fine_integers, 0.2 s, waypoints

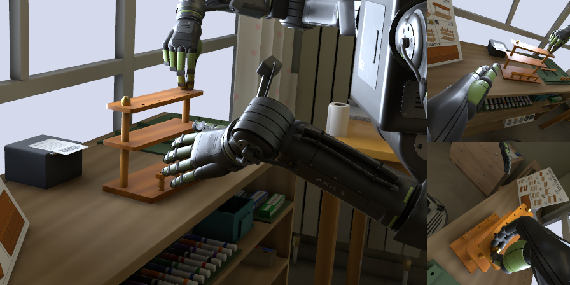R 433 -275 198, -1 -1 -100, 17 99 -2, 9, tips 15 35 124, 24 59 126, 6 61 125, -10 41 57, -22 42 51. L 336 202 158, -34 -75 -57, -93 37 7, 29, tips 56 -104 74, 27 -143 96, 4 -153 102, -18 -147 95, -40 -123 85. Base. Camera 372 1246 469, 0 -97 -26, -100 -1 6
43326,-27497,19822,-2598,-31204,225,942,1470,3549,12401,2389,5860,12556,641,6122,12524,-991,4134,5720,-2175,4165,5135,33565,20151,15835,12901,-18332,5943,2916,5555,-10391,7442,2655,-14314,9642,449,-15300,10209,-1769,-14690,9546,-3997,-12318,8480,0,0,0

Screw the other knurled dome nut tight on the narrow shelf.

43141,-27381,19735,-9531,-29918,167,0,1660,4559,12117,2229,5149,12354,544,5471,12310,-1050,4178,5683,-2149,4173,5106,33590,20156,15833,12906,-18331,5939,2899,5566,-10376,7502,2656,-14315,9715,442,-15312,10195,-1757,-14642,9632,-4005,-12359,8397,-5,2,-1
